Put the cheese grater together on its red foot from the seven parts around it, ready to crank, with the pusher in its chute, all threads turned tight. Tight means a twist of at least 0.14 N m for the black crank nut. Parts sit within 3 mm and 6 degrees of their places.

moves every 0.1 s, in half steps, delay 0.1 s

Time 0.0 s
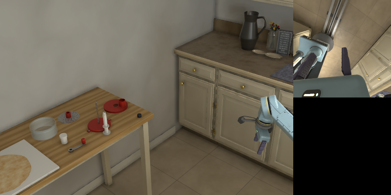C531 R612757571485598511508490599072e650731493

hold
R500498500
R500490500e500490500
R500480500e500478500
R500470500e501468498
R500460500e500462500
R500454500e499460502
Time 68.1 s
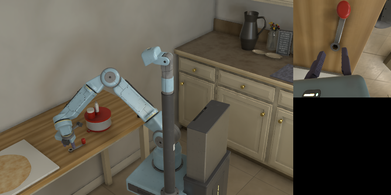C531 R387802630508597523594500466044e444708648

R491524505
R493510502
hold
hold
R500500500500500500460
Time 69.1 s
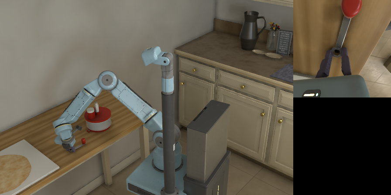C531 R385808631508597524595500467025e441712649

hold
hold
R502484504e508496506
R505466509
R516448528500498500500
R527438544
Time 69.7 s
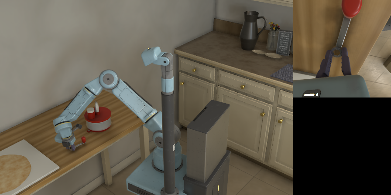C531 R386806632508597524595500467025e443710649

R535430557500498500500
R535430560500496500500
R537428564
R537430561501496498500e567462511
R538428562501496498500
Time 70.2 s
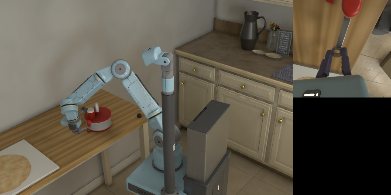C531 R395786647507597524595501470025e460697652

R538428565500496500500
R538430565500496500500
R540438566
R542450573500496500500
R546460581500496500500
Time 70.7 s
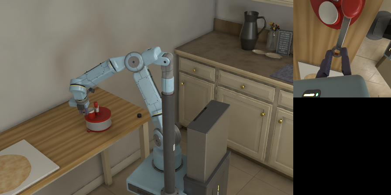C531 R405767664506597525596501474025e478688652

R548476582
R546492575501498498500e538496516
R535500560
R524504541500498500500
R511502519
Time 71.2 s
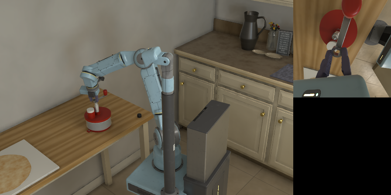C531 R417761683506597525597500476025e489685655

hold
hold
hold
R499504504498500503500
R495508509492500507500
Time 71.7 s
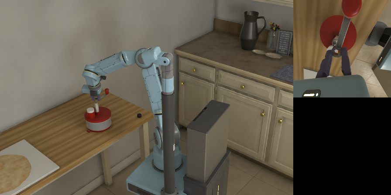C531 R419762687505597525597500477025e491685655

R496514515487500510500
R495518519485498513500
R496514515487498513500
R497510510490500510500
R499512504
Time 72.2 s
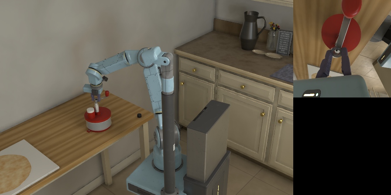C531 R418765691496599514597508477025e494688662

R500512503499500502500
R500510500
R500510500
R497506498
R495502494
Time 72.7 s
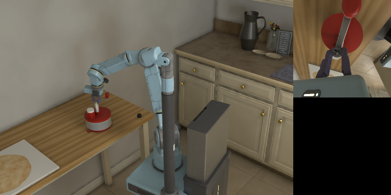C531 R418768691493599512597509477025e494689664

R495502494502500497500
R497502498506500495500
R497502500512500491500
R497502500514500488500
R499504502514500488500
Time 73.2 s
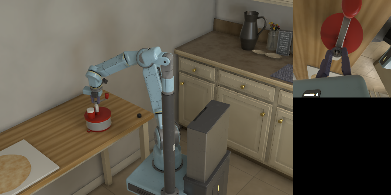C531 R417769690497599516597506477025e491689662

R500504503513500490500
R500508503508498493500
R502510501502496497500
hold
hold
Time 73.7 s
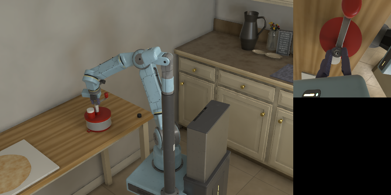C531 R417771691505597525598500479025e487689660

hold
R499500502500500500514
hold
hold
hold
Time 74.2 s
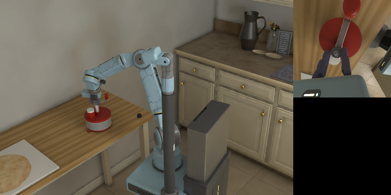C531 R417771691505597524598500479037e487689661

R501496498
R507488498
R513472500
R518454503
R532452507496504502505
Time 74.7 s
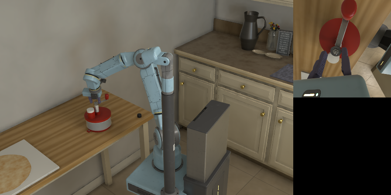C531 R419768691505597525598500479039e489687659

R556462515493508502500e549480482
R577478524489510501500
R591494529488512503500
R595504527488514503500
R595508527488514503500
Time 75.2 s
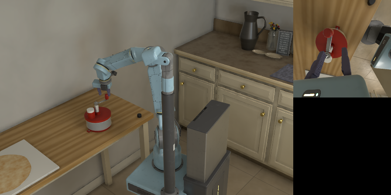C531 R435760696504598517596501472044e502682653

R595516530488514503500
R591530529489512504500
R581546527490510503500
R575562524493508502500
R563574520493506502500
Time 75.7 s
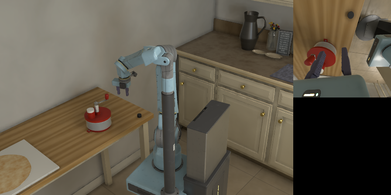C531 R461766703502600506592500460044e514680650

R553582516496506502500
R548586517496504502500e527528551
R543580516497504500500e525530552
R537570514497504500500
R527550508
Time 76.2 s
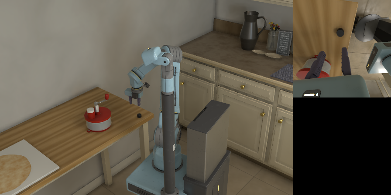C531 R476788708501600501590500456044e521687662

R516528505
R506510502
hold
R500500500
hold
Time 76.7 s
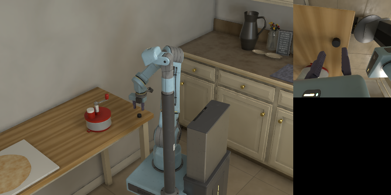C531 R479796709500600500589500455044e523690667

R500508500
R500526497499502502500
R498540496
R497546498
R496544499
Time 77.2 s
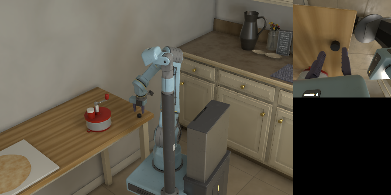C531 R479802708500600500589500455044e522692670

R492532504
R492516504
hold
hold
R500500500500500500460
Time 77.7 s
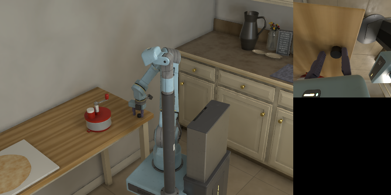C531 R478808709500600500589500455044e520695675

R500500500500500500460
R499500502500500500460
hold
R500500500
hold
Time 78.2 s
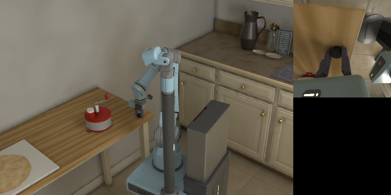C531 R478808709500600500589500455026e520695675

hold
hold
R498484499
R494464498500498500500
R479444494500494500500
R463432489500490500500
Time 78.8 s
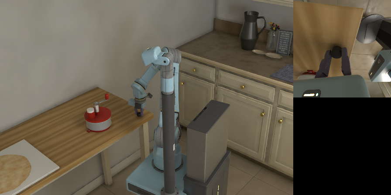C531 R477804709500600500589500455026e520693673

R448428483500486500500
R435428480500484500500
R430430479500482500500
R430432479499484502500
R432432480499484502500
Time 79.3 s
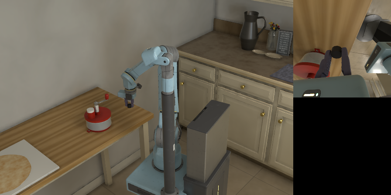C531 R462785704500600501595500468026e516687663

R429430478498482499500
R429436478498482499500e475498496
R424440477500482500500e472502501
R417450477500482500500
R411464475500482500500
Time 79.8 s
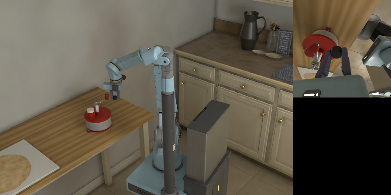C531 R443767699500600500599500483026e508685661

R411480475500484500500
R420492476500486500500
R436500481500490500500
R459504488499494502500
R479502494
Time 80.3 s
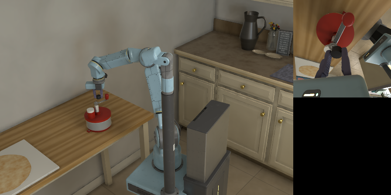C531 R421761693500600500600500498026e495690665

hold
R500502500
hold
R500500500
hold
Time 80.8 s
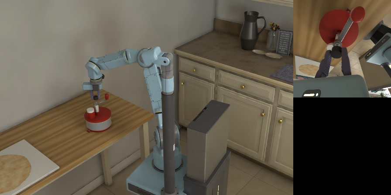C531 R418762692499600499600501499026e493691666

R500500500502500501500
R501504498502500507500
R501506498500500513500
R503508500501500518500
R501508498501500518500
R502506497501500516500
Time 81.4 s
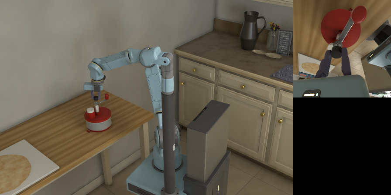C531 R418763692491600500600509499026e497690666

R501508498500500510500
R500510500
R499510502
R496508502
R494502501501498496500
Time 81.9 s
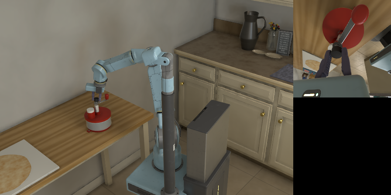C531 R418765691483599500599517499026e500689666

R494502501501498488500
R496504499499500482500
R502502501500502477500
R502504501500502480500
R502508501500500490500
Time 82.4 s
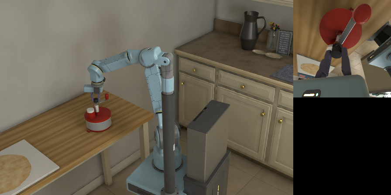C531 R418766691495600500600505499026e494691667

R501508498500514497500
R502504497500542500500
R500504493500568500500e495494486
R499504492500588500500
R496504492500600500500
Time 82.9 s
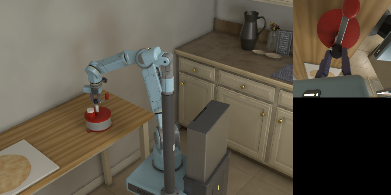C531 R418767690500600500596500471026e491690665

R493504492500604500500
R492504494499606502500
R491504495499604502500
R490504497500606500500
R490504500500608500500e481498485
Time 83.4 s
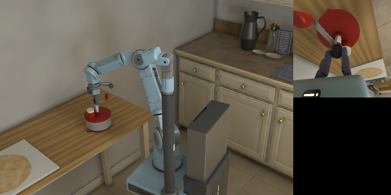C531 R416767688500600500531501405026e486688658

R489504501499610502500e483498489
R489504504499608502500e480500487
R491504505500608500500e480500487
R491504508497610500500
R493504510499612502500
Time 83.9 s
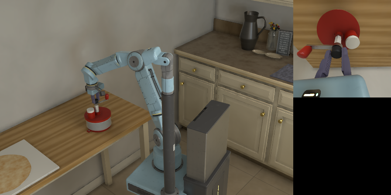C531 R413767688500600501444501417026e481687654

R496504512499610502500
R497504513499610502500
R500504513499610502500
R503504512499610502500
R504504511499610502500
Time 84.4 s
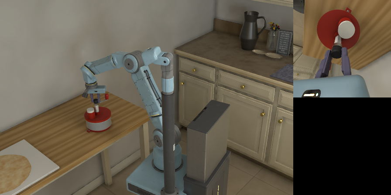C531 R411767691500600501401500515026e476687650

R507504510499610502500
R508504509499610502500e496500492
R510504507499608502500
R511504506500608503500
R512504504500610503500
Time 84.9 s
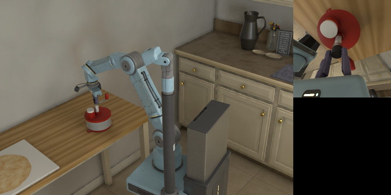C531 R413767694501600500461500592026e473687647

R512504501499604502500
R510504500500588500500
R508504499500570500500
R503504500500538500500
R502504501
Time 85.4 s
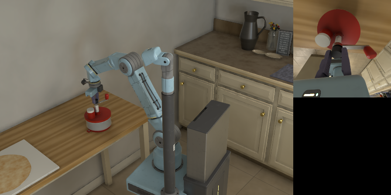C531 R416767694500600500546500589026e471686642

hold
hold
R500504500500500500512
hold
hold
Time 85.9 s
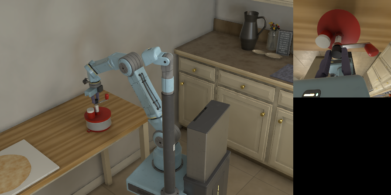C531 R416767694500600500550500586029e471686641

hold
R499500502500494500500
R498500506500470500500
R495500509500442500500
R490500507500418500500
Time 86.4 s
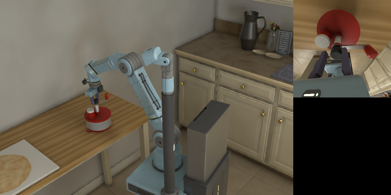C531 R416767695500600500542500591038e471687642

R486500502500402500500e507504523
R484500498502392501500e510504523
R485498493502388501500e508504519
R486500489501388498500e508504516
R489500489501386498500
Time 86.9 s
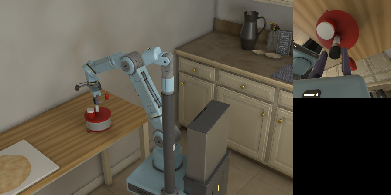C531 R412767695500600501452499588038e473688648

R493500487501386498500
R495500484500388500500
R498500483500390500500
R501500486501392498500
R504498485501390498500
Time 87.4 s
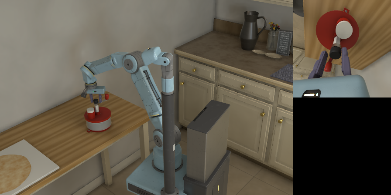C531 R410767691500600501401500511038e476688651

R507500485500392500500e522498514
R511500489500392500500e526498515
R515500491500394500500e525496514
R515500491500396500500e523496513
R515500497502398501500e523498513
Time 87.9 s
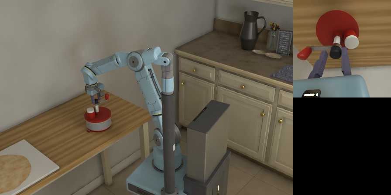C531 R413767687500600500449500414038e482687654

R516500499501396498500e522502514
R516498502501396498500e522504517
R514500505500398500500
R514500508500396500500
R513500510500396500500
